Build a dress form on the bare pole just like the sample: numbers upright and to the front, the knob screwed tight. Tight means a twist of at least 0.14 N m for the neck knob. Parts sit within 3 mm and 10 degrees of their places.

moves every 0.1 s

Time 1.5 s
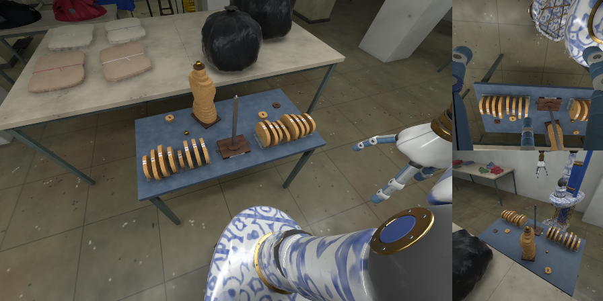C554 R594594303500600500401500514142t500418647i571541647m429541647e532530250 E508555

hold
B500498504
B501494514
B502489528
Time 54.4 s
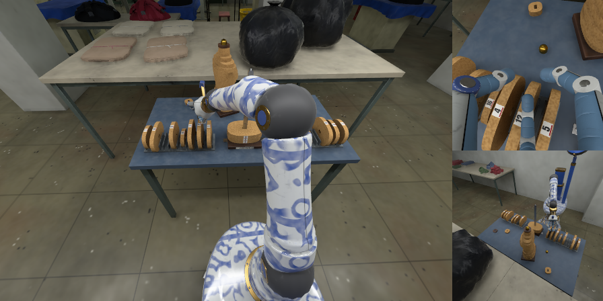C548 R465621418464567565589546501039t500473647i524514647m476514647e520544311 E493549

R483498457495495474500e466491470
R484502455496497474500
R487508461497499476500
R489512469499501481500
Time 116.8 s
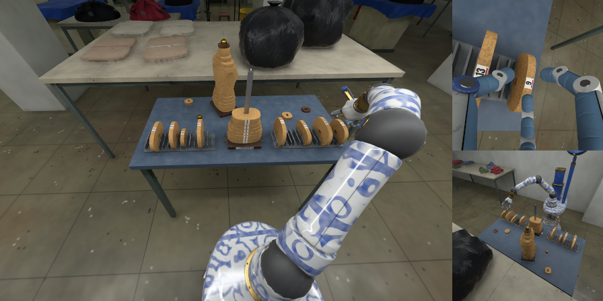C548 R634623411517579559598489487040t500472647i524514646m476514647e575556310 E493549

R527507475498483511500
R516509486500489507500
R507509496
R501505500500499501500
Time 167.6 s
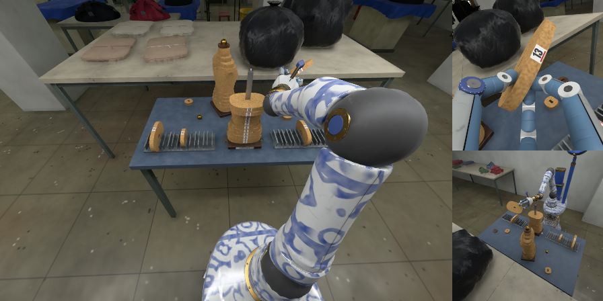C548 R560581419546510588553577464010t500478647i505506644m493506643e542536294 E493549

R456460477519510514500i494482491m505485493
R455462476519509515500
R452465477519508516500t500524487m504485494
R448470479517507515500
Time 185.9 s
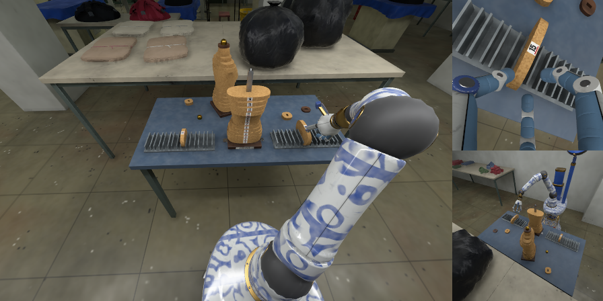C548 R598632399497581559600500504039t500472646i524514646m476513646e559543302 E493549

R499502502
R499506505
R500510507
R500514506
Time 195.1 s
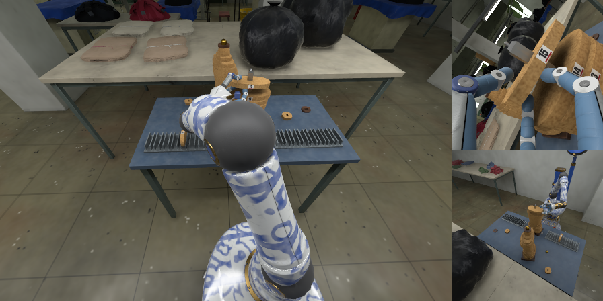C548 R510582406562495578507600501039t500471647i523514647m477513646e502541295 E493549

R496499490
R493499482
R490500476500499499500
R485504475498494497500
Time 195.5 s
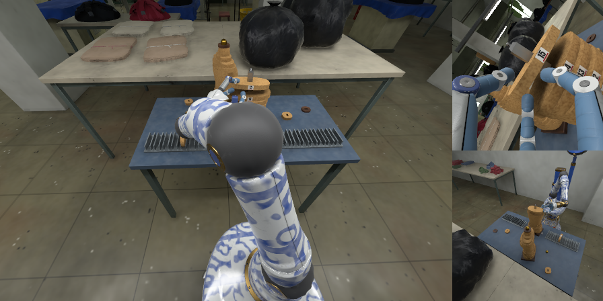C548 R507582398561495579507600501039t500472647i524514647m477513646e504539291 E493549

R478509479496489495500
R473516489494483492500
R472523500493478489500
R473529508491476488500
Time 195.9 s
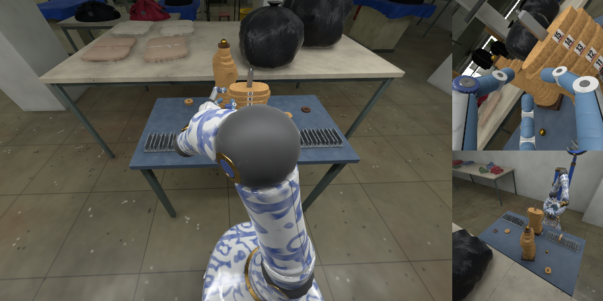C548 R495589394539496592520598496039t500472647i524514647m477513646e507537287 E493549

R474532513489477488500
R475533517488477487500
R476534519488477486500
R477535519487478486500
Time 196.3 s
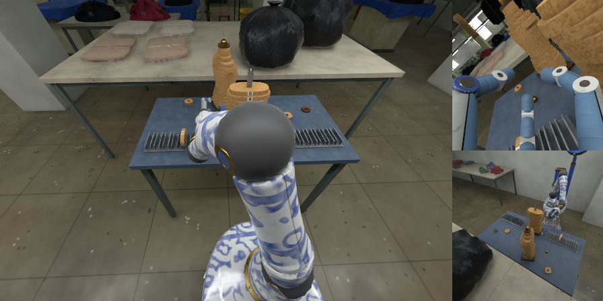C548 R483604401507507599541591490039t500472647i524514647m477513646e506538291 E493549

R476534518487478485500
R476533518487479484500
R476532517486480483500e495508516
R477532515486481481500
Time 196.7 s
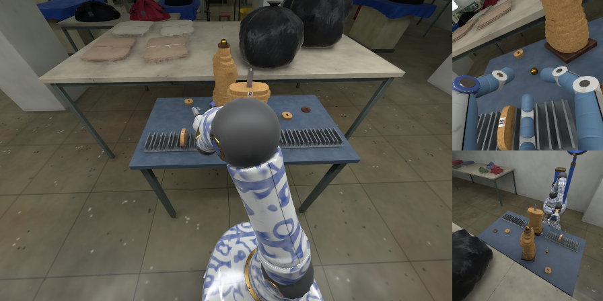C548 R471619408482528594564576490039t500472647i524514647m477513646e504542298 E493549

R477530514487482480500
R476527511487484480500
R476523505487485479500
R476516496487487478500
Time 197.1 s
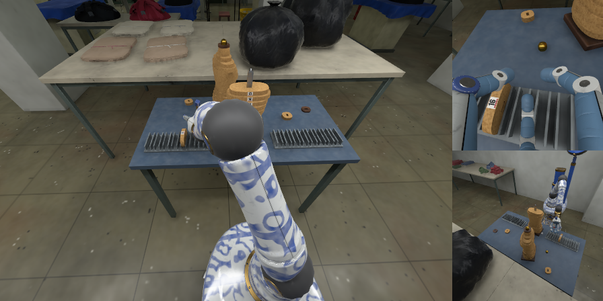C548 R460632412473553580586551495039t500472647i524514647m477513646e499546304 E493549

R477508489487488477500
R477501480487490477500
R479496474488493477500e470508477
R482498474490496478500e472510480
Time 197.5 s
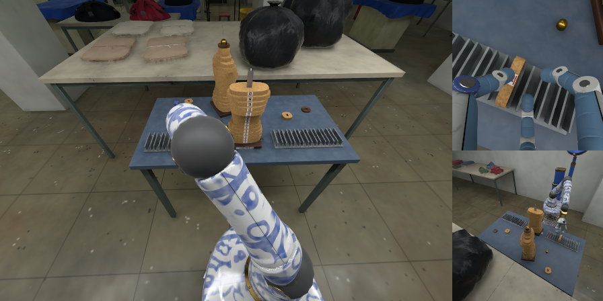C548 R450635404484575565598519503039t500472647i524514647m477513646e487549296 E493549

R486502480493498481500e474513486
R490506488496499488500e481512493
R496508496
R499506500499501499500
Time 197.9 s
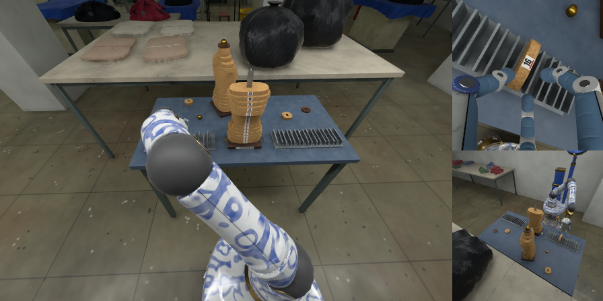C548 R447637398497581559600500505039t500472647i524514647m477513646e480554293 E493549

hold
hold
hold
R501505501
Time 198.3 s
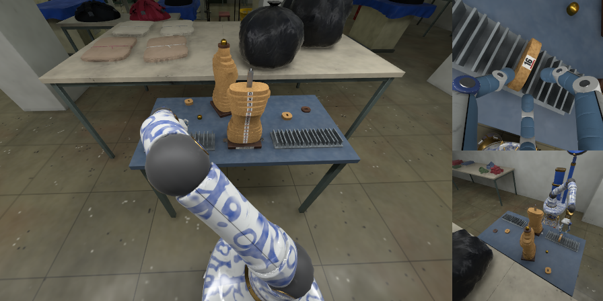C548 R446638398498581559600500504039t500472647i524514647m477513646e479554293 E493549

R501511502
R501515504
R500516504
R500515504
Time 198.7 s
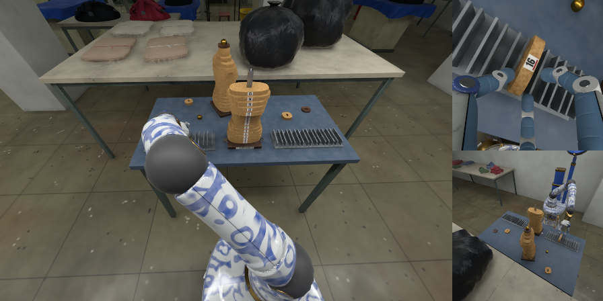C548 R447644399498581559600500504039t500472647i524514647m477513646e477557295 E493549

R500512503
R500506502
hold
hold
Rt500503500i497498500m502499500
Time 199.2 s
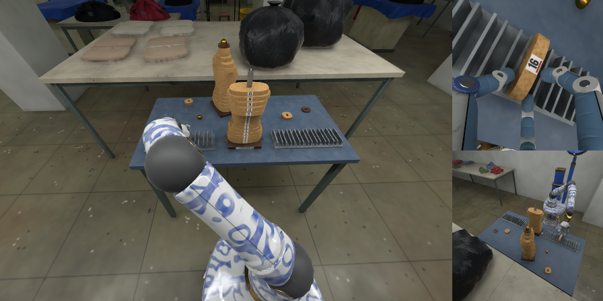C548 R447647400498581559600500504039t500472647i524514647m477513646e476558297 E493549

Rt500505500i496497500m504498500
Rt500505500i495497500
Rt500505500i495497500m504498500
Rt500505500i495497500m504498500
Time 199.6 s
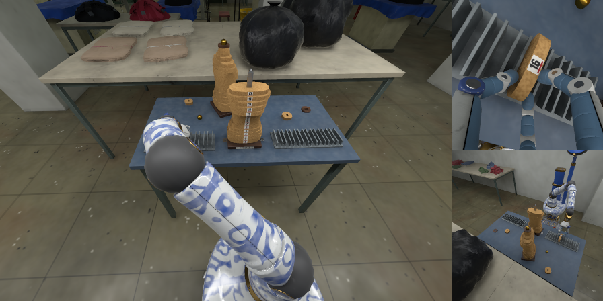C548 R447647400498581559600500504028t500478647i518511647m481511646e476558297 E493549

Rt500501500i495497500m504498500
Ri495497499m504498500
Ri494496499m504497500
Ri495496499m504497500
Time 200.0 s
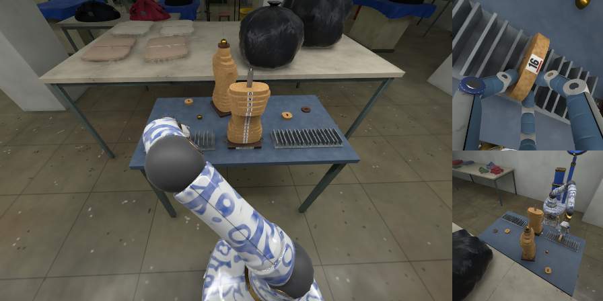C548 R447647400498581559600500504022t500477647i513509647m485509647e476558297 E493549

Ri500499500m505497500
Rt500501499m505497499
Rm505496499
Rm505496499
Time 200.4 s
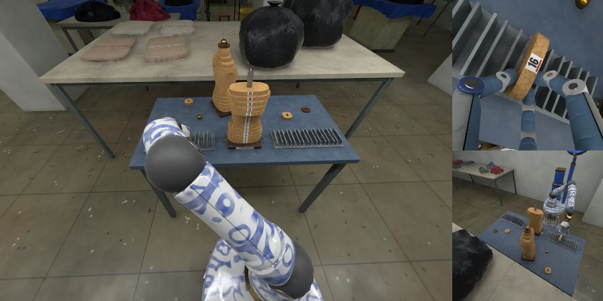C548 R447647400498581559600500504020t500476647i514509647m489508647e476558297 E493549

Rm505496500
Rt500509497i491494495m508494495
Rt500516493i482489489m515489488
Rt500522489i477486484m521485482
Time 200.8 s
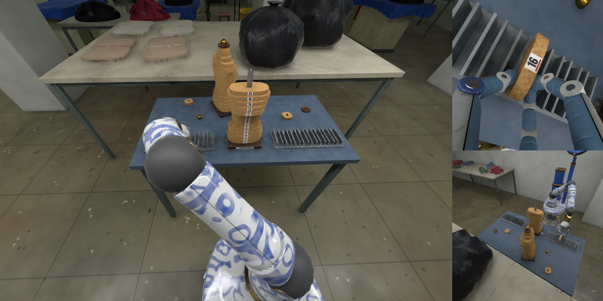C548 R447647400498581559600500504011t500477647i507506644m495506645e476558297 E493549

Ri484488488m516486486
Ri486488489m515486487
Rt500520490i487488490
R500499500m514485487
R500493500
R501484500501500500500
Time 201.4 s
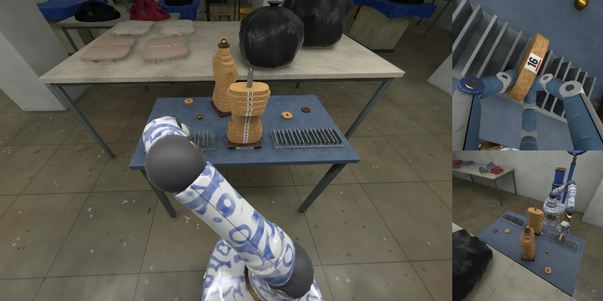C548 R447645400498581559600500504010t500478646i507506644m495506644e477558296 E493549

R502474502502500501500i488487490m513484487
R504466506503500504500
R509467517506500509500
R513472527510500515500t500521490i488486491m512483488
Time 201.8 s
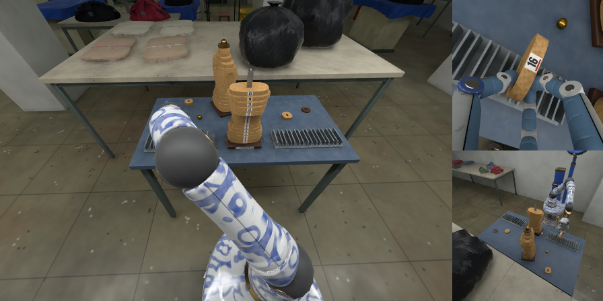C548 R449631406490576565599510504010t500478646i507506644m495506644e482552295 E493549

R516480535514502519500
R518485537516504521500
R520485532517507522500i490486491m512483488
R522481524517508522500
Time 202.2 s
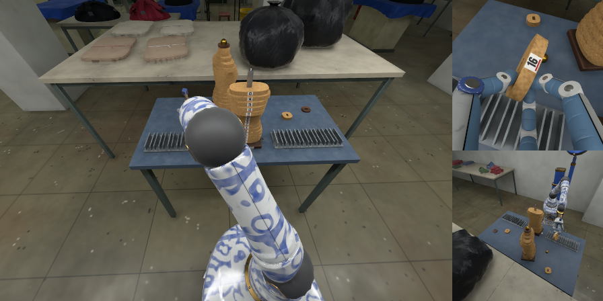C548 R456623420476553581592539502010t500477647i506505644m495505644e493548302 E493549

R523473513517509522500
R524467505515511522500t500522489i491486491m511482488e515490495
R524461498514513521500e508489487
R524458494514514521500e507489483
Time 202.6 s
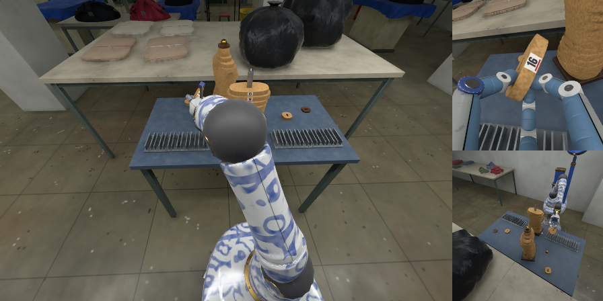C548 R467607422478525594575566499010t500477647i506505644m495505644e501544301 E493549

R526456491514515520500e506490482
R526455490513516519500i492486492m510482489
R529456489513518518500
R532457489512520518500
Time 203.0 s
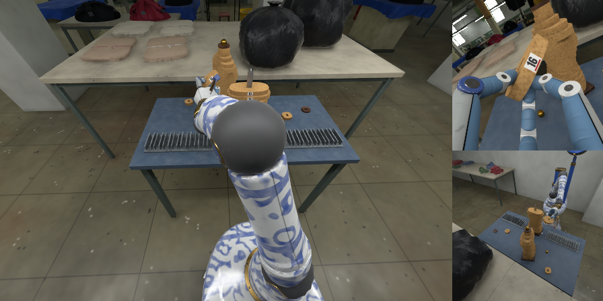C548 R480587418499503600553585498010t500477647i506505644m495505644e505539293 E493549

R533458489511521517500i493486492m509482489
R535460489511521517500
R536463489510521517500t500523488i494486493m509481489
R538466488509522517500
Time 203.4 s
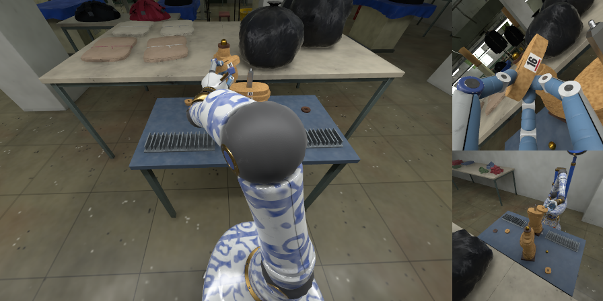C548 R497570413530492595529596499010t500477647i507505644m495505644e508537288 E493549

R538471487507523516500
R537478488506522516500
R530490491505519513500i495486494m508482490
R522501494503515509500
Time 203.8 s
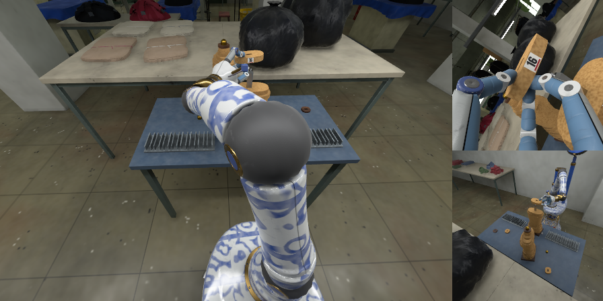C548 R512563408558494581508600502010t500477647i507505644m495505644e509536288 E493549

R512508497501509505500
R504509499i496485494
R501506500500501501500
R500502500
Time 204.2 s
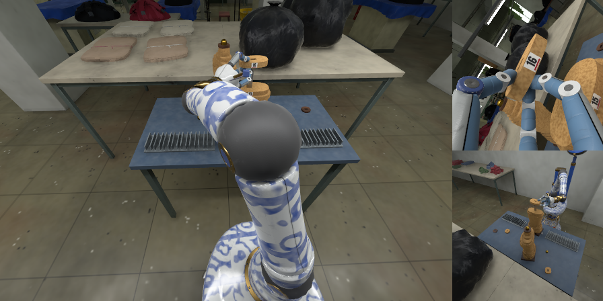C548 R515566407563495578505600502010t500477647i507505644m495505644e507537289 E493549

hold
hold
R499501501501499501500
R498504501501498502500
R498507501501498503500
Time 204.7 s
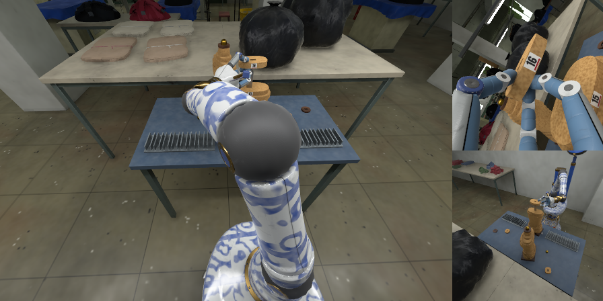C548 R514567407562496579503600503010t500477647i507505644m495505644e507537290 E493549

R498509501501498503500
R499512501
R500514500t500519491i494493496m508490493
R500516500t500507498i499496499m502495498
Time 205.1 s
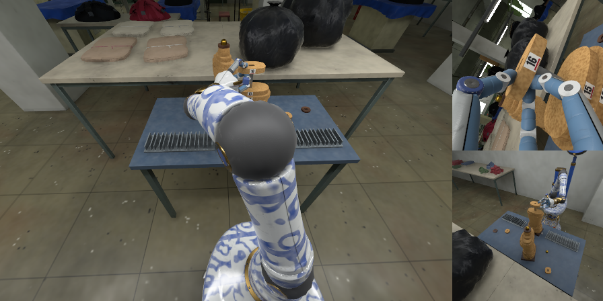C548 R514572407560496580501600504010t500477647i507505644m495505644e506538291 E493549

R500516500t500499500i501500500m499500500
R499514500t500498500i501500500m499500500e492504502
R499510500t500499500i502500500m498501500e493503501
R500505500t500499500i502501500m498501500
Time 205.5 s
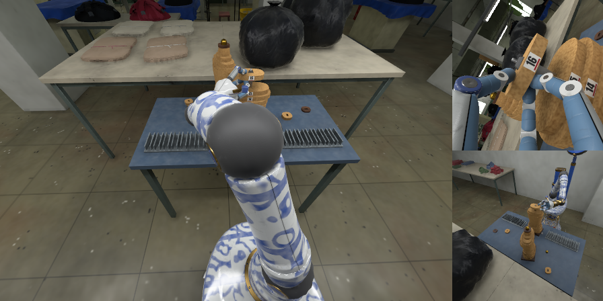C548 R514577407560496580501600504015t500474647i508506645m493506645e503540292 E493549

Rt500495499i508504500m493503500
Rt500492499i516508501m484507501
Rt500495499i513507501
Rt500499500i508504501m490505501
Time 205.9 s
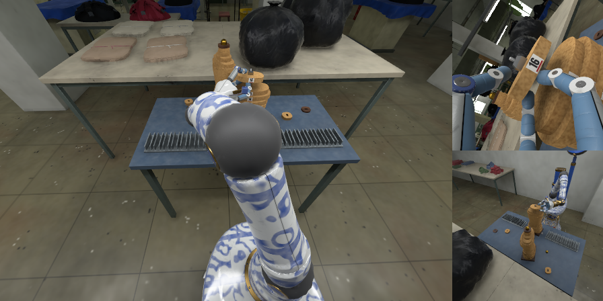C548 R514578407560496580501600504037t500467646i521512645m481512645e503540292 E493549

Rt500503500i503502501m495502501
Rt500504500
Rt500504501
R500500497t500503500
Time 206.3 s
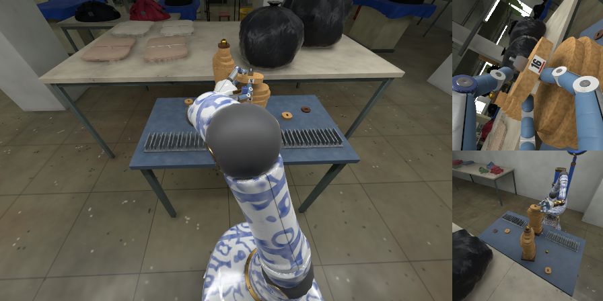C548 R514578407560496580501600504040t500471647i523514646m477514646e503540292 E493549

R498500492
R496499486
R494499481
R494499480
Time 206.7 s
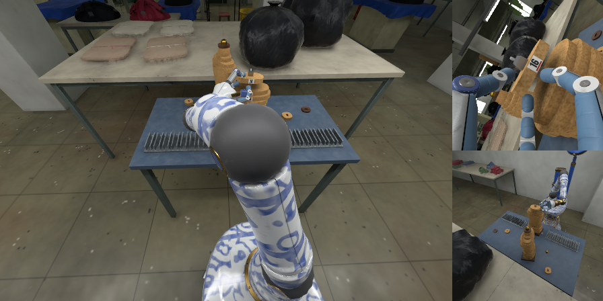C548 R512578402560496580501600504039t500473646i523514646m476514646e505538289 E493549

R494499483
R497499488
hold
hold
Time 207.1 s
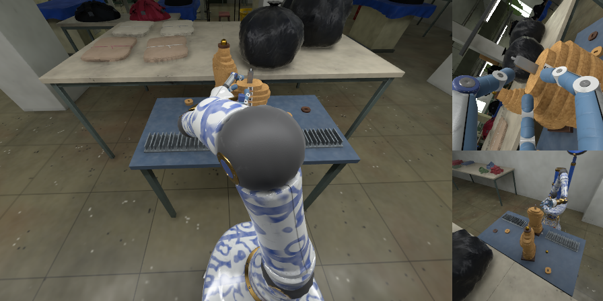C548 R510577396560496580501600504039t500473646i523514646m476514646e507537286 E493549

hold
R500498500
R500494500e499495499
R500488500e499488499
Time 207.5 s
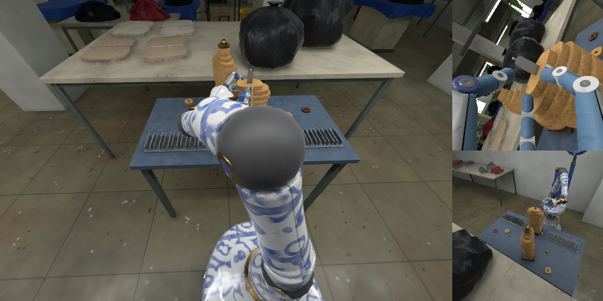C548 R510577396560496580501600504039t500473646i523514646m476514646e507537286 E493549

R500482500e500482500
R500477500e501479499
R500474500e502478499
R500477500e501479499
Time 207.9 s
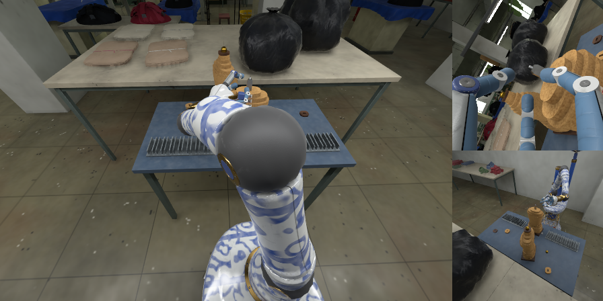C548 R510576396560496580501600504039t500473646i523514646m476514646e507536286 E493549

R500480500e500480500
R500480500e500480500
R501479500e501479500
R500479500e500479500
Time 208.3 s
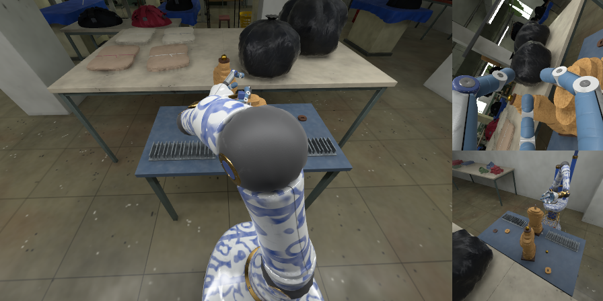C548 R510576396560496580501600504039t500473646i523514646m476514646e508536286 E493549

R500480500e500479500
R500480500e500479500
R501480500e500480500
R500480500e500480499
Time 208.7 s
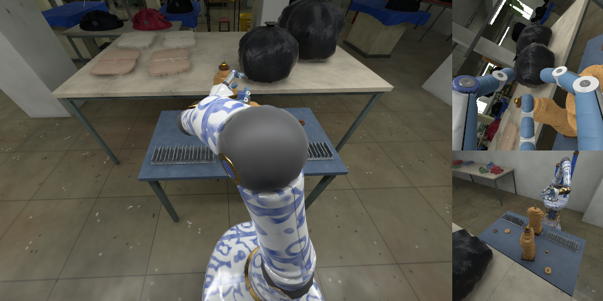C548 R510576396560496580501600504039t500473646i523514646m476514646e508536286 E493549

R500480500e500480500
R500480500e500480500
R500480500e500480500
R500483500e499480500
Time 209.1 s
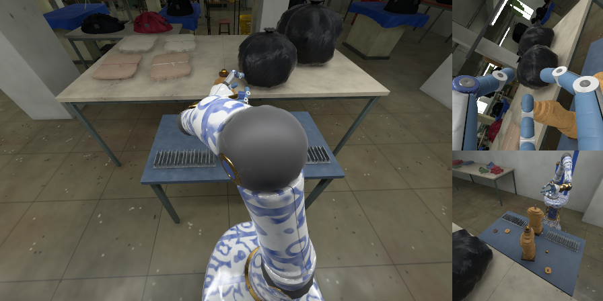C548 R510576396560496580501600504039t500473646i523514646m476514646e508536286 E493549

R500488500e497482501
R500494500e497490501
hold
hold
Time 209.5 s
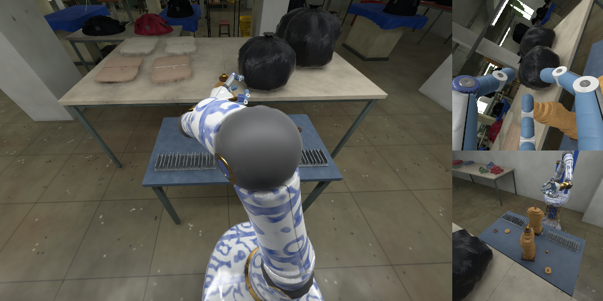C548 R510578396560496580501600504039t500473646i523514646m476514646e506537286 E493549

hold
hold
hold
B503499500
B509498500
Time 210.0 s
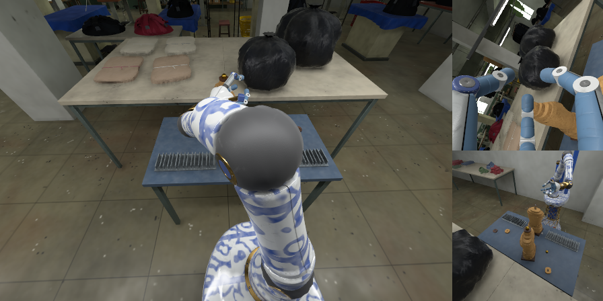C548 R510577397560496580501600504039t500473646i523514646m476514646e507537286 E493549

B516498500
B522497500
B528495500
B534494500
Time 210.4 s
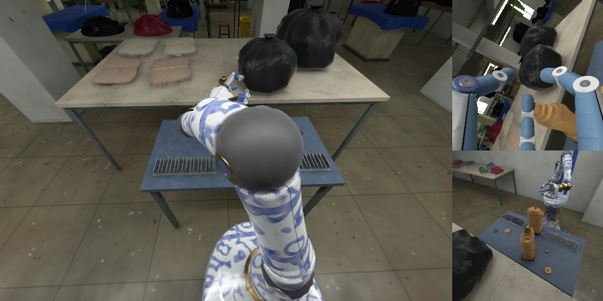C548 R510577396560496580501600504039t500473646i523514646m476514646e507537286 E493549

B539494500
B542494500
B544493501
B545493501
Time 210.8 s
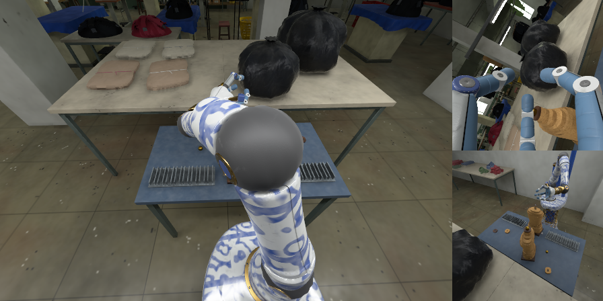C548 R510577396560496580501600504039t500473646i523514646m476514646e507537286 E493549

B545493500
B543493500
B540493500
B536494500
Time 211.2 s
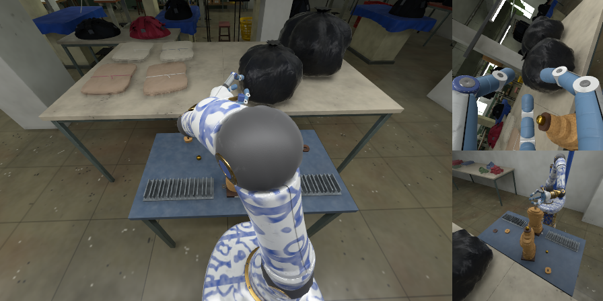C548 R510578396560496580501600504039t500473646i523514646m476514646e507537286 E493549

B532495500
B526496500
B519497500
B512498500
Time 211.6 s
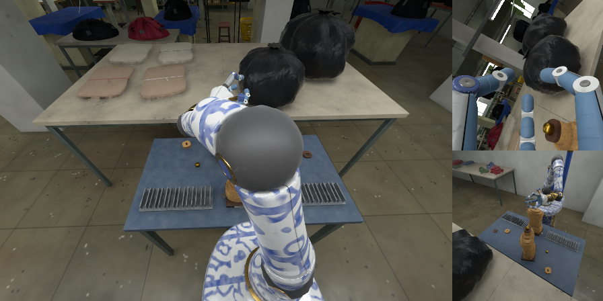C548 R510578396560496580501600504039t500473646i523514646m476514646e507537286 E493549

hold
hold
hold
hold
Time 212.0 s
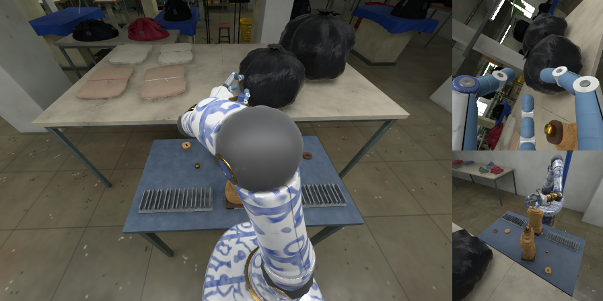C548 R510577396560496580501600504039t500473646i523514646m476514646e507537286 E493549

hold
hold
R503505504497498497500t500497500i503501500m497502500
R507512509493497493500t500491500i508504500m492505500
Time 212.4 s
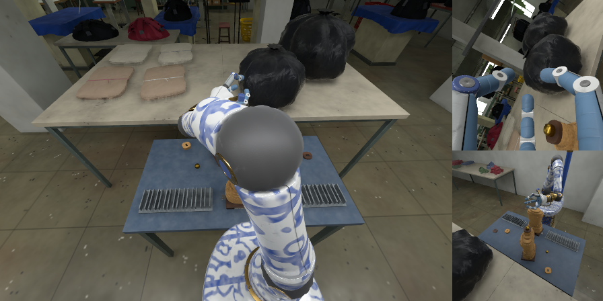C548 R511578397559497580503600502040t500472646i524514646m476514646e507537286 E493549

R513521515488495488500t500486500i512507500m488507500
R516527519484492484500t500483500i515509500m485508500
R518530521481491482500t500485500i514508500m486508500
R518532520481491481500
